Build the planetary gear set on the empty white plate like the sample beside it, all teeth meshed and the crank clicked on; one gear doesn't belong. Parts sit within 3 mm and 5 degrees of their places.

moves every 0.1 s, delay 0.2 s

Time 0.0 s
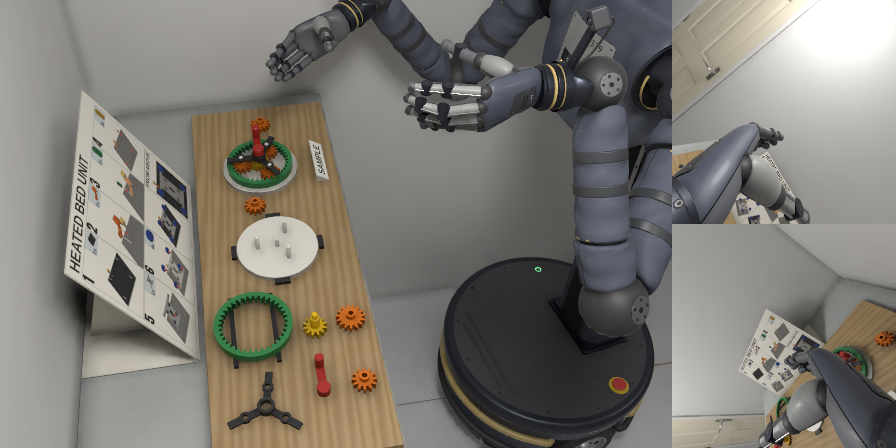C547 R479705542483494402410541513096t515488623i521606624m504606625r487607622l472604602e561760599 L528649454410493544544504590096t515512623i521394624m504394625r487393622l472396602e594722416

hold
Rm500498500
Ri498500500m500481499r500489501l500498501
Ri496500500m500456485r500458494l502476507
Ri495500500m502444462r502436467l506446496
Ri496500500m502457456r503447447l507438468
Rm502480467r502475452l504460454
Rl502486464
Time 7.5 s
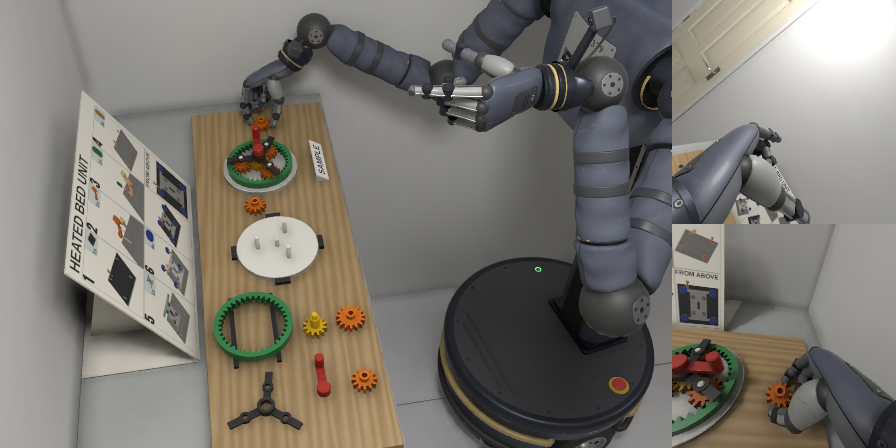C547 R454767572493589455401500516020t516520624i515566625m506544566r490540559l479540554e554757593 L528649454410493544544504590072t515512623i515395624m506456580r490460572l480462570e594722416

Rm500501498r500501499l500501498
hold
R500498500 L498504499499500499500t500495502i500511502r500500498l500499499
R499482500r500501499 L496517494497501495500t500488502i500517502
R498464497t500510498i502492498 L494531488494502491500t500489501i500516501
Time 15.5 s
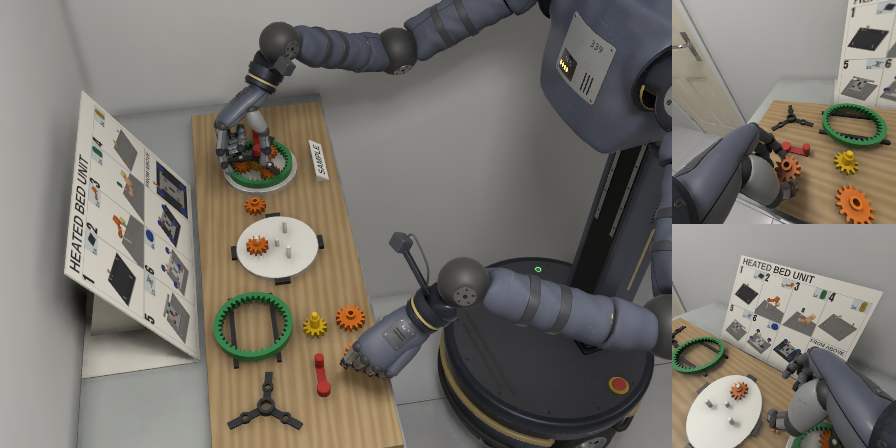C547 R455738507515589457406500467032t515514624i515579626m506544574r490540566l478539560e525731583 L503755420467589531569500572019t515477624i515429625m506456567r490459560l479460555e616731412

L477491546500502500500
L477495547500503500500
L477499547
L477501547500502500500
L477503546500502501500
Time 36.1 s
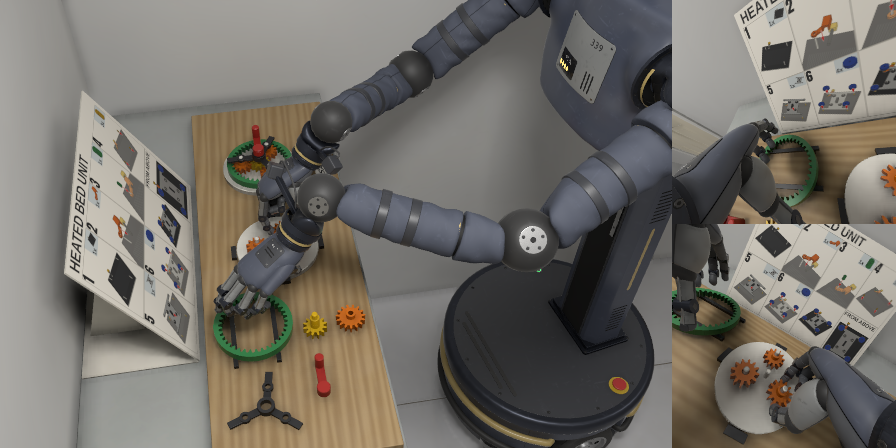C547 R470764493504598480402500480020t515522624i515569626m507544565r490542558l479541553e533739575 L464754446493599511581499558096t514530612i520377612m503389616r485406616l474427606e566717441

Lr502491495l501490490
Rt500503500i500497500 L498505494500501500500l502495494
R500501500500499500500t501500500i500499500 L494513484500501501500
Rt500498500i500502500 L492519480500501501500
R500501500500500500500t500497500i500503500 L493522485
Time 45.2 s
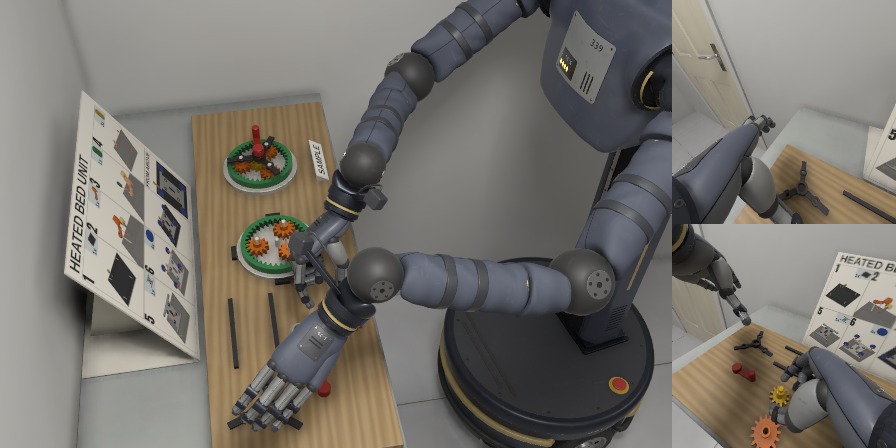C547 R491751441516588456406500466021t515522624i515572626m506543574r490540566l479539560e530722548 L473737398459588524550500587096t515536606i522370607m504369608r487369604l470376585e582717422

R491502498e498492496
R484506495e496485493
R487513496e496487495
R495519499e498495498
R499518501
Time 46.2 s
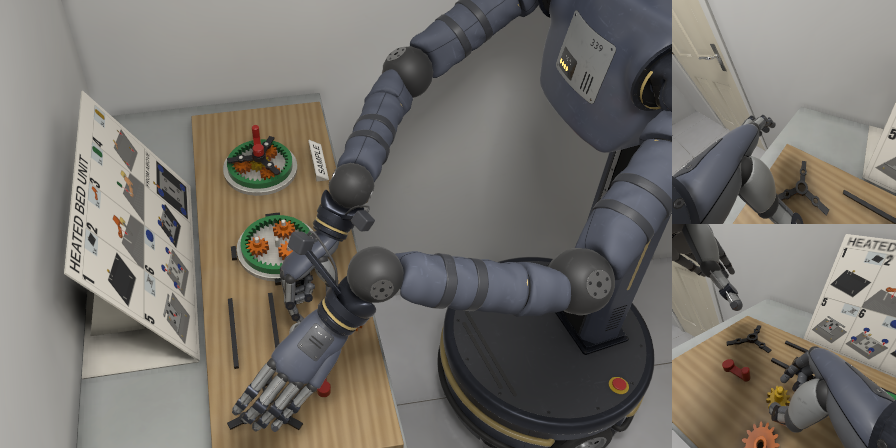C547 R486761440516588455406500466017t515524624i515569625m506543574r490540566l479539560e528717546 L473737398459588523550500587096t515536606i522370607m504369608r487369604l470376585e582717422

Rt500503500i500495500
Rt500503500
Rt500504500i500496500
Rt500504500i500495500
Rt500504500i500495500
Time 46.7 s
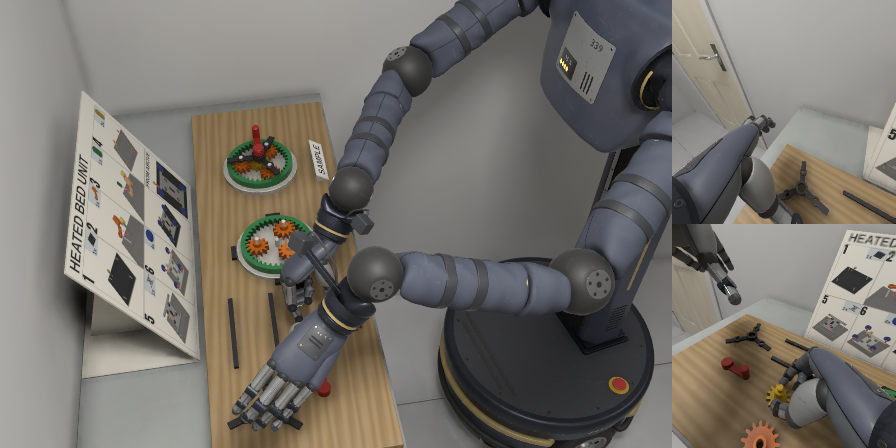C547 R486763440516588455406500466010t515528624i516563625m506543574r490540566l479539560e528717546 L473737398459588523550500587096t515536606i522370607m504369608r487369604l470376585e582717422

Rt499504500i500495500
Rt500501499i500498499
Rt500506498i501494498m500500499r500501499l500500499
Rt501510497i502490496m500500497r500500497l501500497
Rt502511497
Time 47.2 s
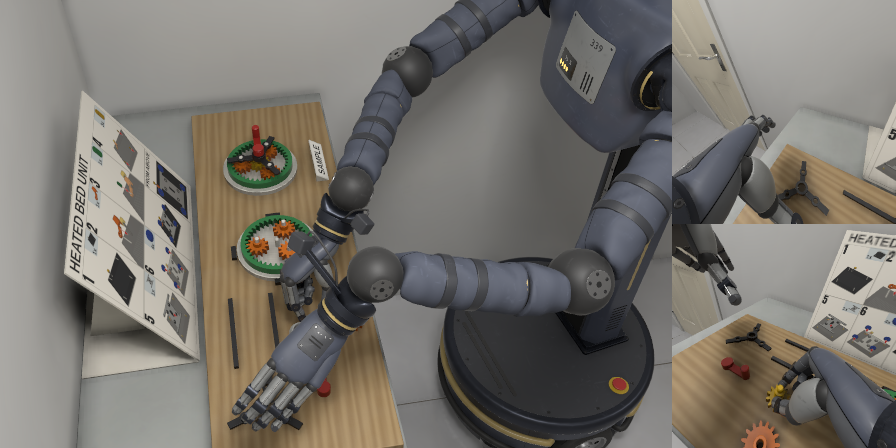C547 R486762440516588455406500466005t515531625i516559626m506543574r490540566l479539560e528717546 L473737398459588523550500587096t515536606i522370607m504369608r487369604l470376585e582717422

Rt501511497i501490497m500500497r500500497
Ri501490497m500500497r500500497l501500497 Lt500498502i498503503m499508503r500502501
Rt501511497m500500497 Lt500492508i496510509m499539507r499519508l500504505
Rm500500497r500500497 Lt501484513i495519514m500573491r500566503l503537520
Rm500500497r500500497l500500498 Lt501480514i496521514m502575468r502582477l508574507
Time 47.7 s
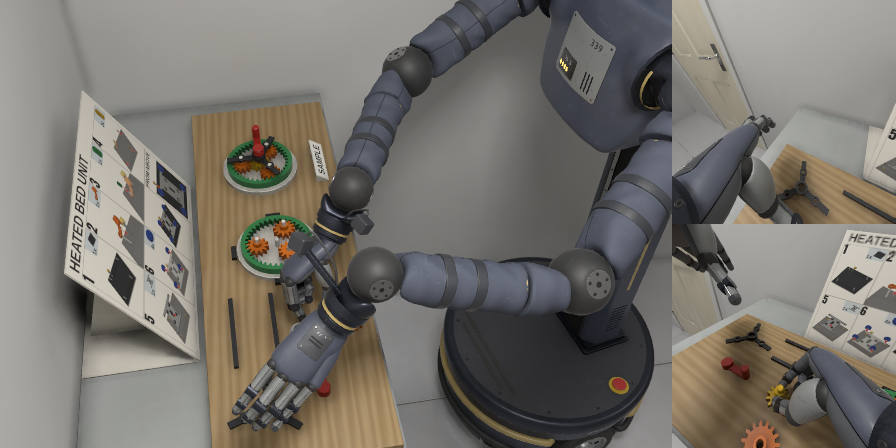C547 R486763440516588455406500466004t515532624i516558625m506544571r490540562l479539556e528717546 L473737398459588523550500587096t515536606i521371607m504370608r487369604l470376585e582717422

Lt500483510i497516509m503549460r503567454l509578474
Rm500500497r500501498l500501498 Ll506549458
Lm501505490l502514467
Rm500500497r499501499 Lm500501497l501501487
R500498502r499501499l500501499 Lt500491501i500504501r500500498l501500494
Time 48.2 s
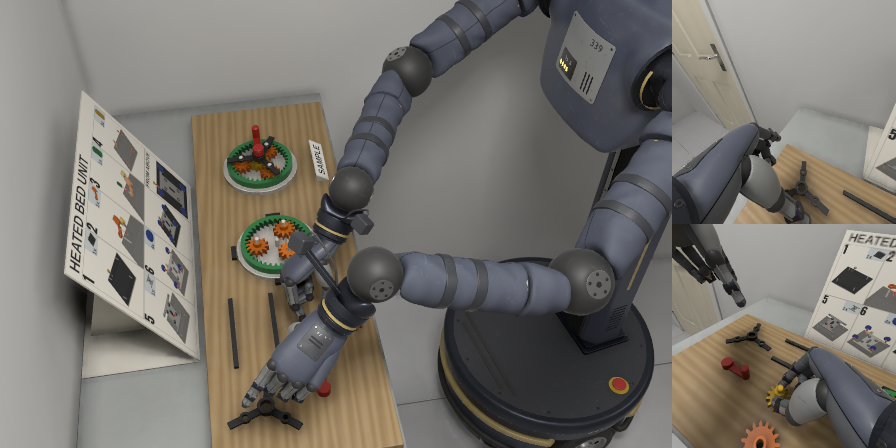C547 R486763440516588455406500466004t515532624i516558625m506544567r491540558l479539553e528717546 L473737398459588524550500587074t515514623i515394623m506455577r490458572l478461574e582717422

R497488510500503500500e490492511 L500502502t500483502i500511502r500500499
R493478520501508500500m500501498r500501499e484487520 L499505503i500511501
R488476532501512500500e483490528 L499508505t500487500i500514500e501501500
R486480540500515500500r500501499l500501499e485496532 L499509505t500489500i500511500
R484484544500517500500 L499510505t500489500i500512500
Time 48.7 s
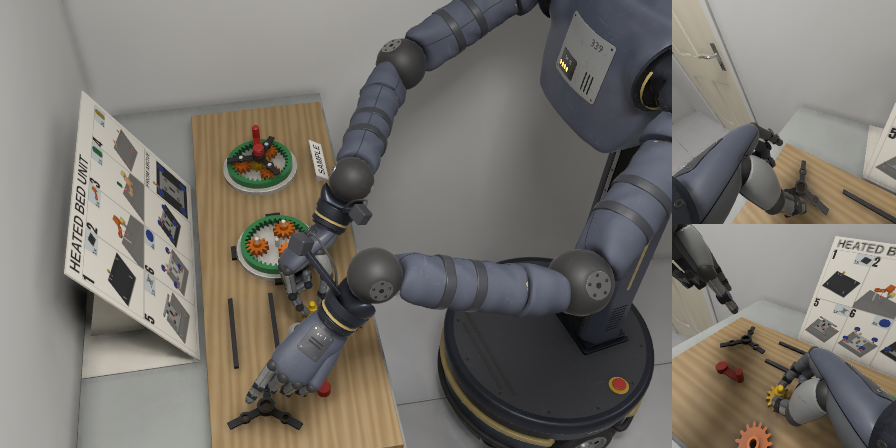C547 R484758444513588455404500471004t515532624i516558625m506544564r490541557l479541552e525714551 L473738399459588524550500587054t515499625i515404626m506456574r490460566l479461560e582718422

R484487545500518499500 L498512505500499500500t500489500i500513500
R483490546500518499500 L499513505t500497500i500503500
R483493547501518500500 L499514506t500493499i500507500m500500498r500500498l500499498
R483496546501519500500 L498514506t500498500i500503500m501500500r501500500l500499500
R485501543500517500500 L498513505m500500501r500500501
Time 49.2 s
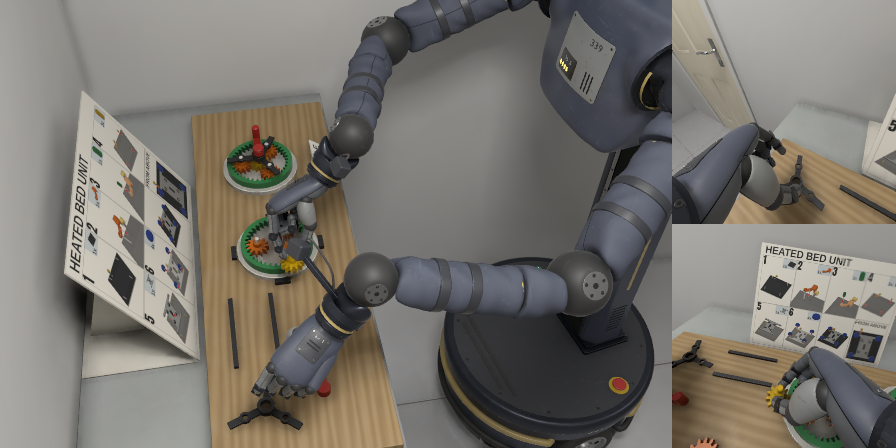C547 R475749467499588453400500502004t515532624i516558625m506545562r490542556l478542551e519714568 L472745401459588523549500587030t515484625i515422625m506456574r490460566l479461559e583720423

R490511528500511499500 L499513505t500496499i500505499m500500501r500500501l500500501
R495518512501505499500 L499512505t499500500i500501500
R499513502 L499511503
L500510501t500502500
L500508502t500501500i500499500
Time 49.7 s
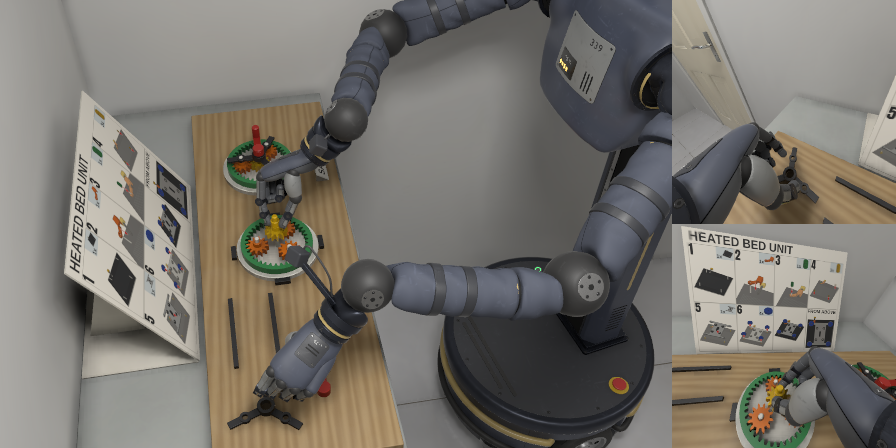C547 R468752485488588455404501527004t515532624i516558625m506545562r490542556l478542551e519718578 L471752404459588523549500587023t515479624i515427625m506456574r490460566l479461559e583723425

L500506502
L500505501
R500500500 L500504501
L500502500
hold
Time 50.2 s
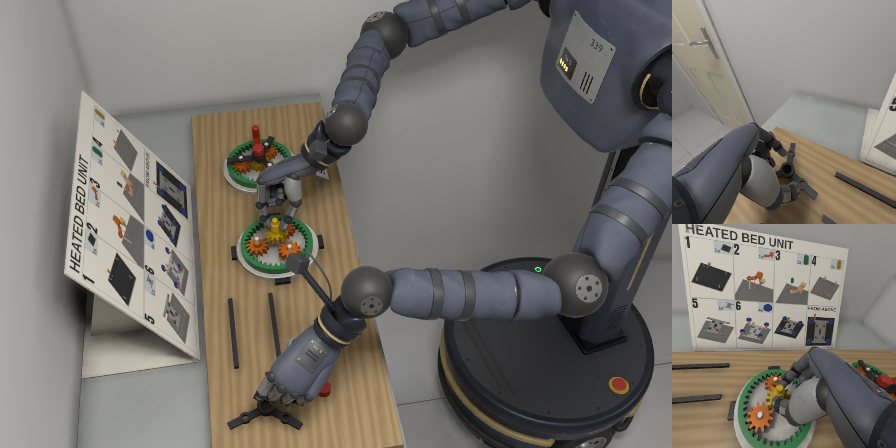C547 R468753485488589455404500527004t515532624i516558625m506545562r490542556l478542551e519718578 L471756405459588523549500587026t515482624i515425625m506456574r490460566l478461559e583725426

hold
hold
hold
R500501501499498501500
R500502501499496501500
R499503501
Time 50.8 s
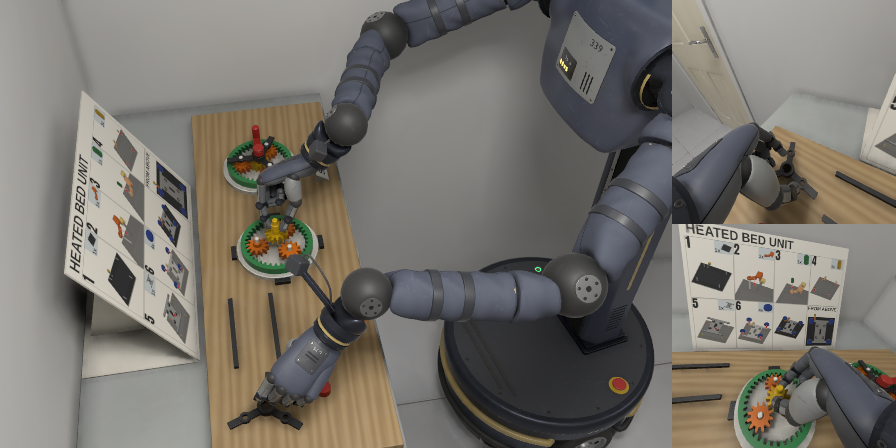C547 R468753485488589455404500526004t515532624i516558625m506545562r490542556l478542551e519718578 L471757405459588523549500587026t515482624i515425625m506456574r490460566l478461559e583725426

R499504501
R500505500
R501505500
R501505500
R500505500
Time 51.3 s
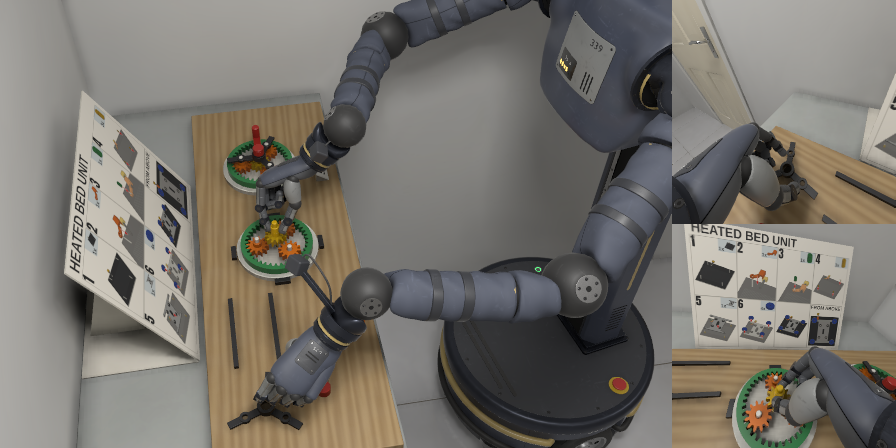C547 R468755485489588454403500523004t515532624i516558625m506545562r490542556l478542551e519719579 L471756405459588523549500587026t515482624i515425625m506456574r490460566l478461559e583725426

R500505500
R500505500
R500505500
R500504500
R500504500
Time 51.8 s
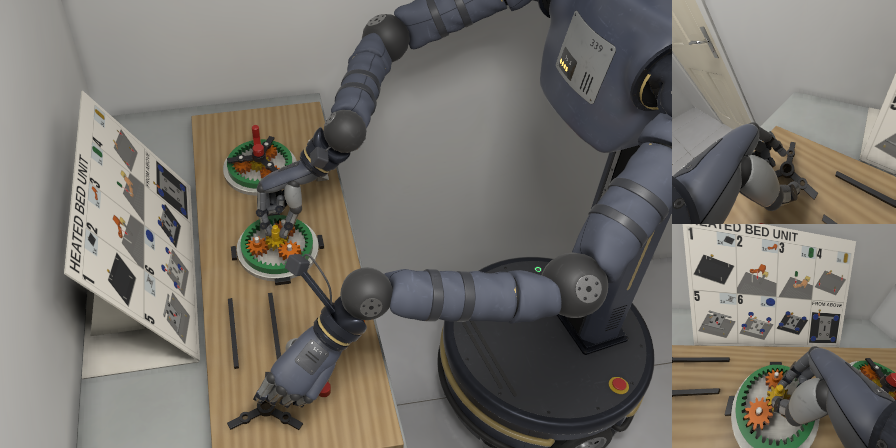C547 R468758485489588454403500523004t515532624i516558625m506545562r490542556l478542551e520720579 L471756405459588523549500587026t515482624i515425625m506456574r490460566l478461559e583725426

R500504501
R500503501
hold
hold
R500500500500499500500t501506499i501495499 L496507494500501500500
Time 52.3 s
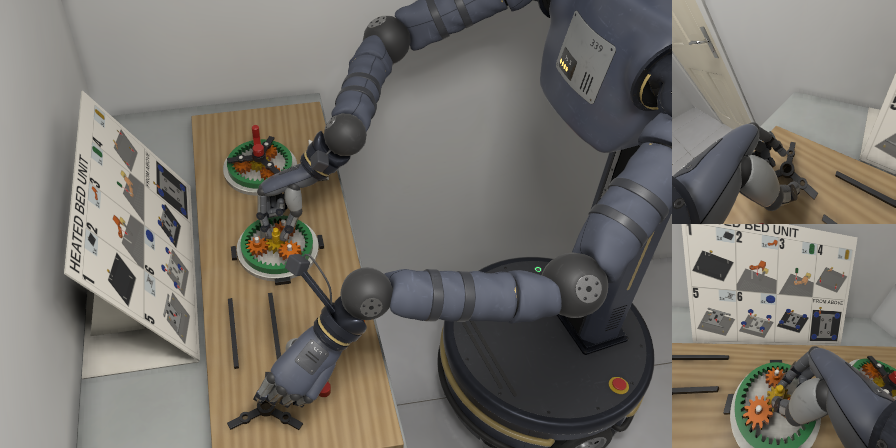C547 R468760485489588454403500523004t515532624i516558625m506545562r490542556l478542551e520721579 L471756405459588523549500587026t515482624i515425625m506456574r490460566l478461559e583725426

Rt499500500i500499500 L493515489
Rt500498500i500501500 L494518491
R500498500t500497500i500503500 L497518496t500496500i500504500
R500485500t500496500i499504500e496491501 L499515499t500495500
R499468501e493484502 L501512499i500505500
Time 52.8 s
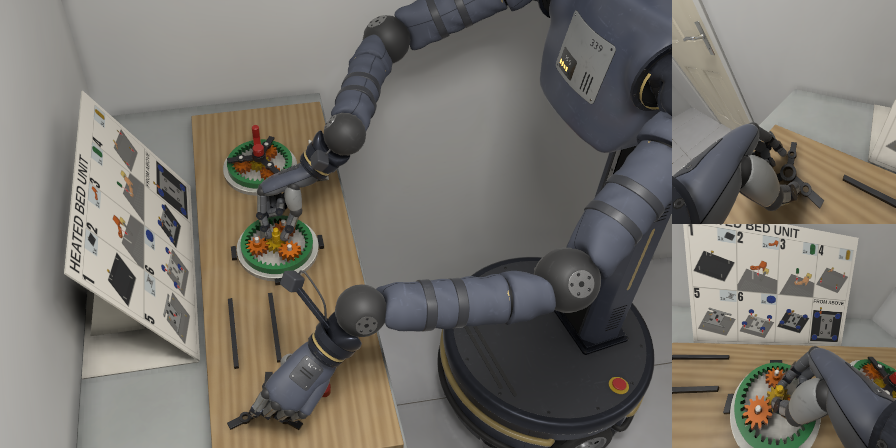C547 R468760485489588454403500522006t515531624i516559626m506545562r490542556l478542551e520721579 L469762402460588524550500587026t515482624i515425625m506456574r490460566l478461559e581724428

R496456506t500499500i499504500m500499503r500499502l500499502e491480505 L501506500t500496500i500505500
R494452512t500499500i500504500m500499504r500499504l500499503e491479509 Lt500497500
R491451517t500491500i500512500m500499508l501497504e491477512 Lt500497500i499505500
R489453520t500483500i500518500m500500505r500499506l501499505e492476513 L500499500t500496500i500505500
R487455523l500500503 Lt500496500i500505500
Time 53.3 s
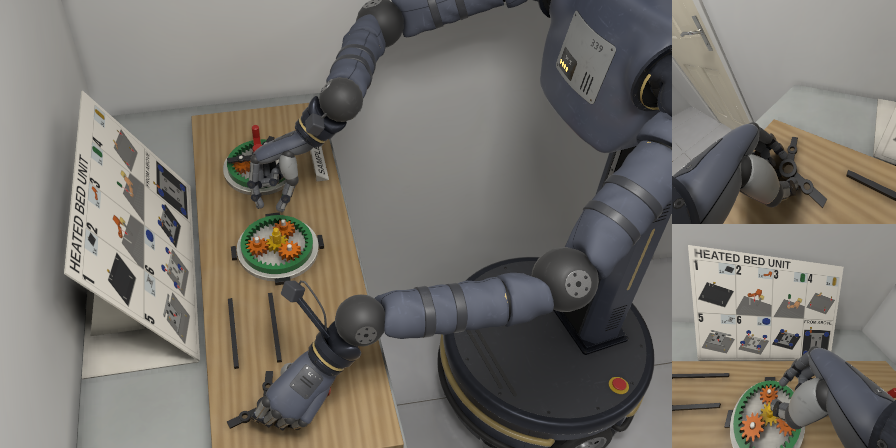C547 R466741488489588454403500522012t515527624i515565626m506544565r490541559l478541553e517714582 L469767402459588524550500587016t515475624i515431625m506456574r490460566l478461559e580725429

R486455524m500500505r500500504l500500503 Lt500501500i500501500
R485457525r500500502 Lt500496499i500505499r500500499
R485462525501501500500r500500502l500500502 Lt501492498i501509497m500500497r500500497l501500498
R491477516r500500502 Lt501488497i502512496
R497492506500500500500l501500501 Li502511497m500500497r500500497l501500497
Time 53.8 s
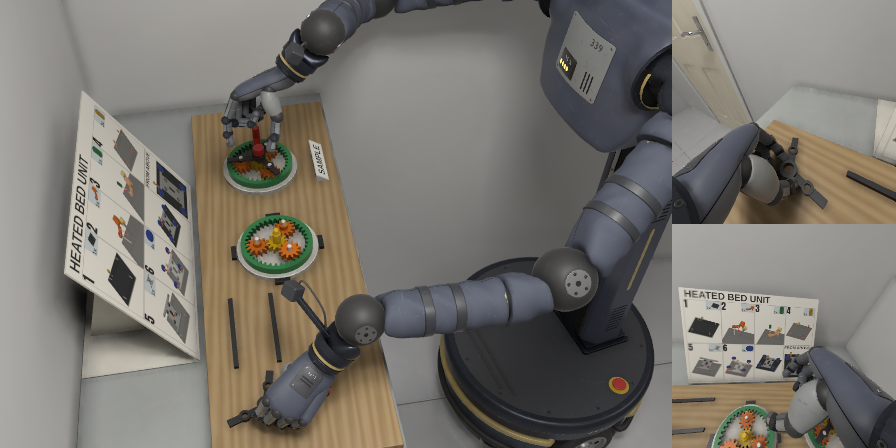C547 R458717501489588454403500522037t515511624i515582626m506544574r490540564l478539558e513702590 L469767401459588523550500587014t515474624i515434626m506456574r490460566l478461559e580725429

Lt501488497m500500497r500500497
Lm500500497l500500498
Li501511497m500500497r500500497l500500498
Lm500500497r500500497l500500498
Re501506498
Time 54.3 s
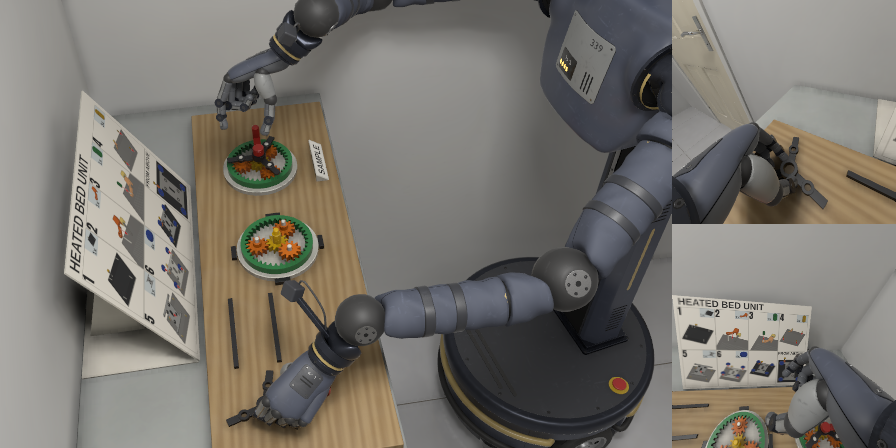C547 R456713504489588455403500523037t515510624i515582626m506544574r490540566l479539559e513699592 L469767401459588523550500587012t515473624i516435625m506456569r490460561l479460556e580725429

R500500499e503518490 Lm500500497r500499497l500499498
Re505527483
Re507530480 Lm500500497l500499498
Re509530477
Re511529475 Lm500499498r500499499l500499498
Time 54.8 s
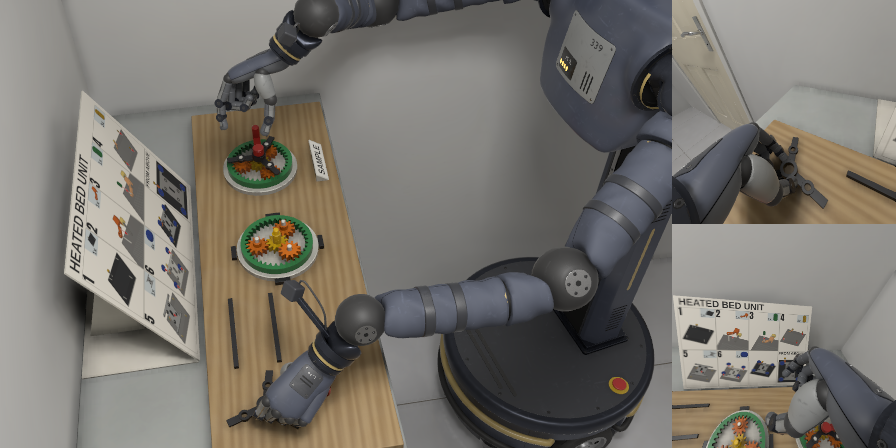C547 R456713504489588455403500523037t515510624i515582626m506544574r490540566l479539559e514706588 L469767401459588523550500587012t515473624i515435625m506456565r490459558l478459553e580725429

Re512526473
Re513524472
Re514521470 Lr499499499
Re515518468
Re516515467
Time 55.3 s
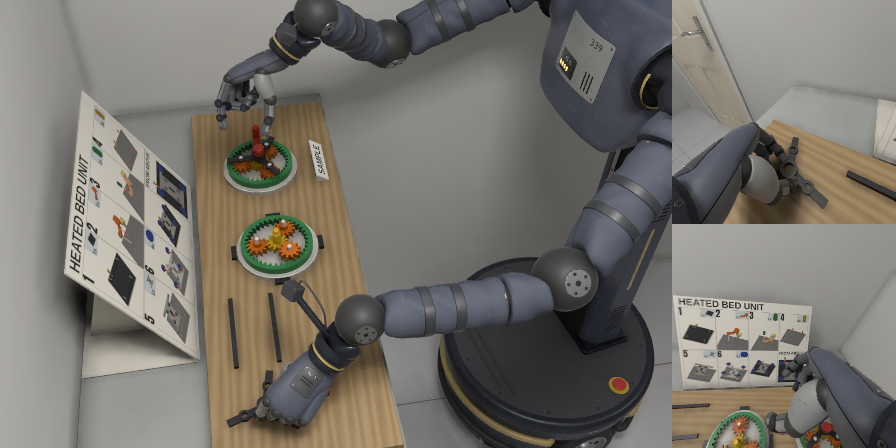C547 R456713504489588454403500523037t515510624i515582626m506544574r490540566l479539559e520720574 L469767401459588523550500587013t515473624i515435625m506455563r490458556l478458551e580725429

Re517512468
Re512507478
hold
R500500501
hold
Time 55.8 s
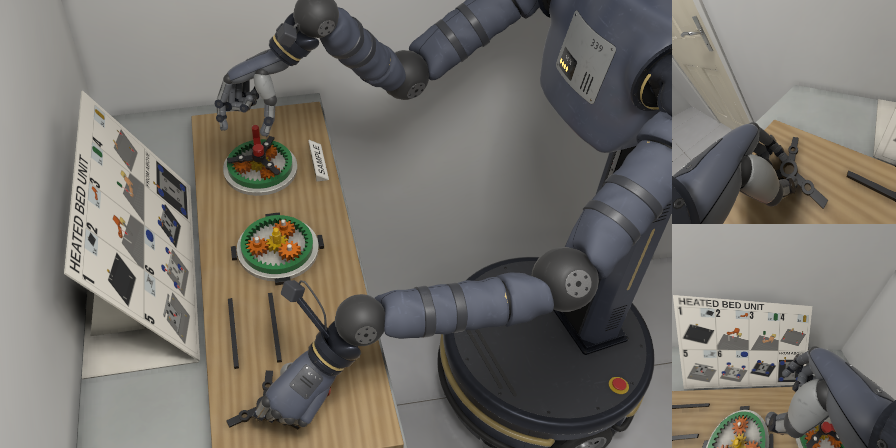C547 R457713503489588454403500523037t515510624i515582626m506544574r490540566l479539559e528728559 L469767401459588523550500587013t515473624i515435625m506455563r490458556l478458551e580725429

hold
R497493506e493494507
R494488512500501499500e488489514
R495491511e491491511
R498497505500500500500
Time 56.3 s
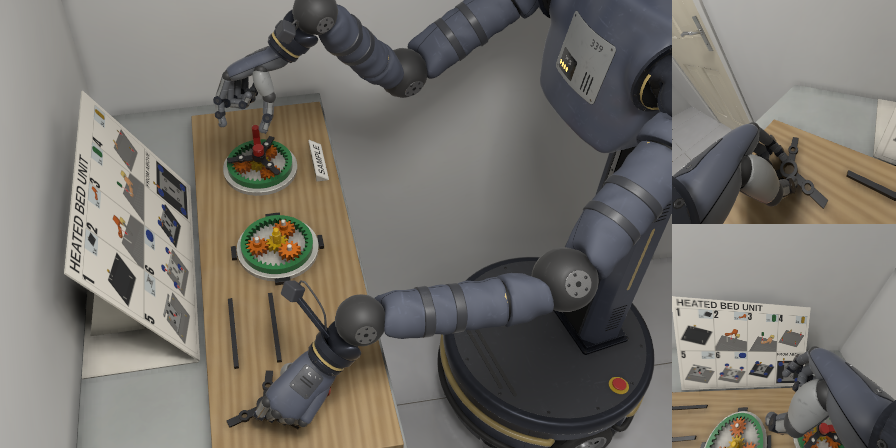C547 R456711505489588455403500523037t515510624i515582626m506544574r490540566l479539559e528727560 L469767401459588524550500587013t515473624i515435625m506455563r490458556l478458551e580725429

R500500500
hold
hold
hold
L500487508500501500500
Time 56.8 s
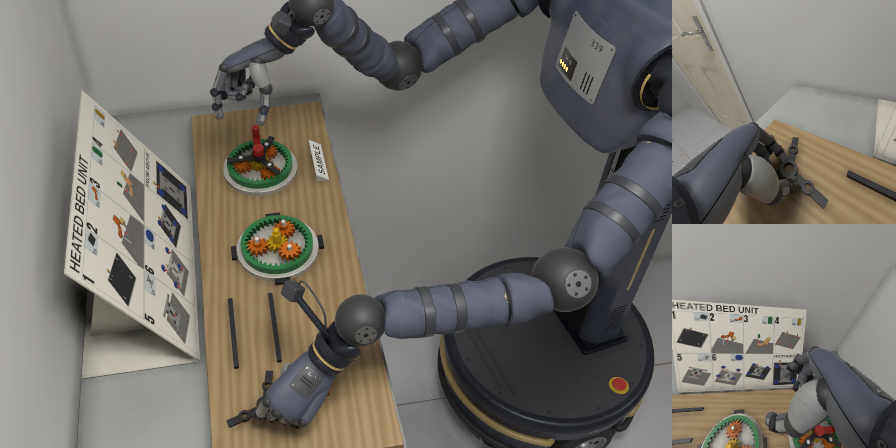C547 R455710507489589455403500523037t515510624i515582626m506544574r490540566l479539559e525725563 L469767401459588523550500587013t515473624i515435625m506455563r490458556l478458551e580725429

L500474516500502500500
L501471529500503501500
L501476541500505500500e504502498
L500481548500505500500
L500482548500505500500
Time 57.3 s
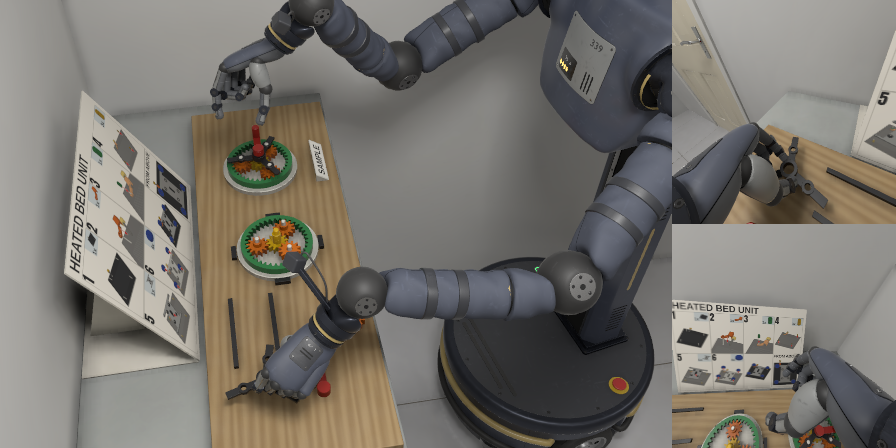C547 R455710507489589455403500523037t515510624i515582626m506544574r490540566l479539559e525725562 L469757411460588525553500585013t515473624i515435625m506455563r490458556l478458551e582726428

L500485549500506500500
L500486550500506500500
L501489550500505500500
L500490550500505500500e491501512
L500491551501505500500
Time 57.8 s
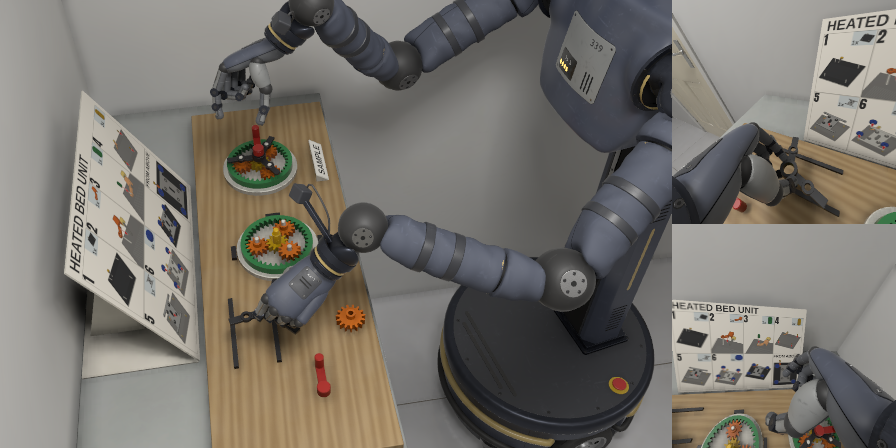C547 R455710507489589455403500523037t515510624i515582626m506544574r490540566l479539559e525725562 L469749437462588528561501579013t515473624i515435625m506455563r490458556l478458551e580728432

L500492551500506500500
L501495551500506499500
L500498550500506499500
L500503550500505500500
L500509547501505500500e493505518
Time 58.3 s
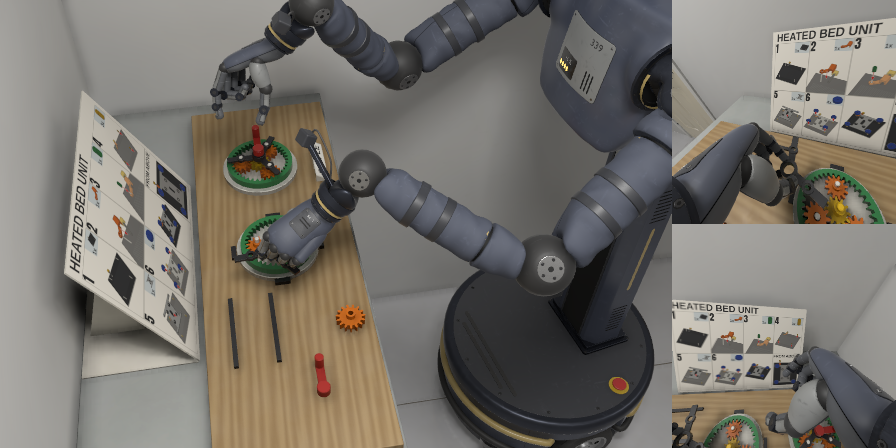C547 R455710507489589455403500523037t515510624i515582626m506544574r490540566l479539559e525725563 L469745465466588532568500573013t515473624i515435625m506455563r490458556l478458551e575729440

L501515533501504500500
L500517518
L500512508500501500500
hold
hold
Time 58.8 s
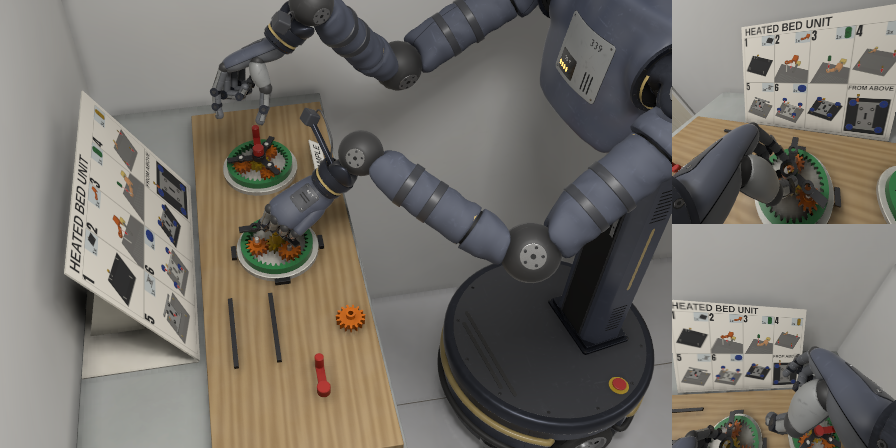C547 R455710507489589455403500523037t515510624i515582626m506544574r490540566l479539559e525725562 L469751483468588534573500568013t515473624i515435625m506455563r490458556l478458551e572732449

hold
L500500499
L500501498500499500500
L500503498
L500504499
L501505500
L501505500
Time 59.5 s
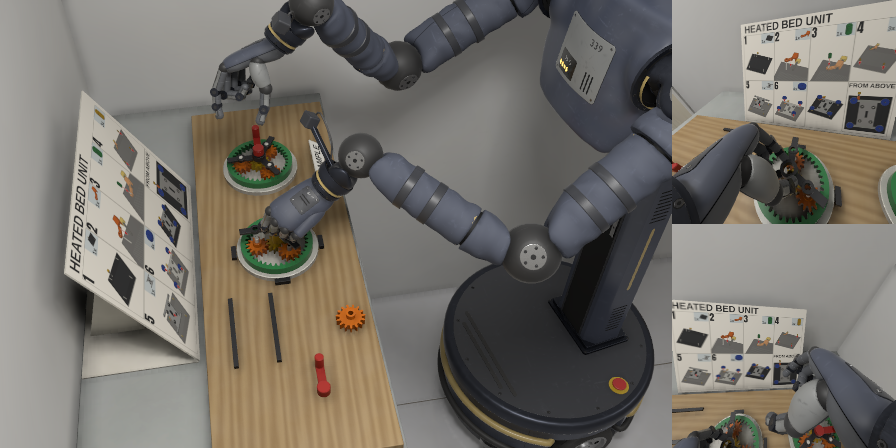C547 R455710507489589455403500523037t515510624i515582626m506544574r490540566l479539559e525725562 L469752483468588534573500569013t515473624i515435625m506455563r490458556l478458551e572733449

L500505500
L500506500
L500506500
L500505500
L500505500
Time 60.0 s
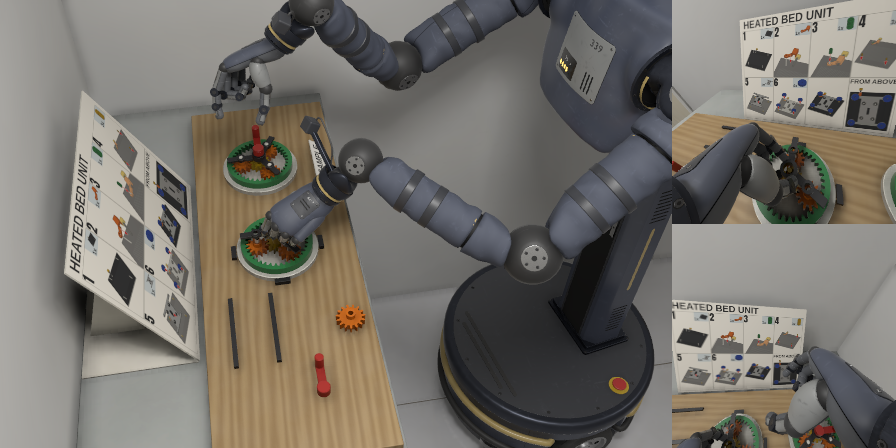C547 R455710507489589455403500523037t515510624i515582626m506544574r490540566l479539559e525725562 L469755483468588534573500569013t515473624i515435625m506455563r490458556l478458551e573734449

L501506500
L500505500
L500505500
L500504500
hold
